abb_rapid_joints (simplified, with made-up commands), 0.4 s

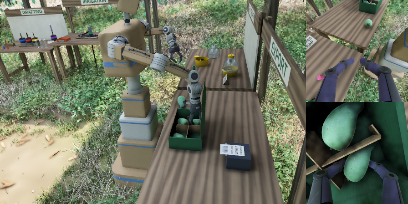R joints 81 17 -126 38 -54 22 61, 506 -334 40, 4 1 -100, 48 88 2, 53, tips 0 -35 146, 0 34 146. L joints -32 63 32 120 -67 13 133, 288 342 182, 33 -64 -69, -88 -47 1, 14, tips 0 15 146, 0 -15 147. Torso joints 583. Base. Camera 629 -1610 921, -25 83 -49, 97 24 -9
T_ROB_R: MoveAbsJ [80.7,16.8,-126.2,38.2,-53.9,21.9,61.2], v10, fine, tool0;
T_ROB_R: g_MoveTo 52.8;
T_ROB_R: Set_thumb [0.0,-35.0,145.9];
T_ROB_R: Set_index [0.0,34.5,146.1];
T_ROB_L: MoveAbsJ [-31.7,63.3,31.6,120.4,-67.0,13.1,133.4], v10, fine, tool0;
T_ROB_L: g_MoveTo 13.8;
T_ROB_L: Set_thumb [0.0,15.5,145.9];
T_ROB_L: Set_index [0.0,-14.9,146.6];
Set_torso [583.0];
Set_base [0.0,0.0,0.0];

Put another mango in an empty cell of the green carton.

T_ROB_R: MoveAbsJ [80.6,16.7,-126.3,38.1,-53.9,21.8,61.2], v10, fine, tool0;
T_ROB_R: g_MoveTo 57.7;
T_ROB_R: Set_thumb [0.0,-38.5,146.0];
T_ROB_R: Set_index [0.0,37.9,146.3];
T_ROB_L: g_MoveTo 13.9;
T_ROB_L: Set_index [0.0,-15.6,146.7];
Set_base [0.0,0.2,0.0];
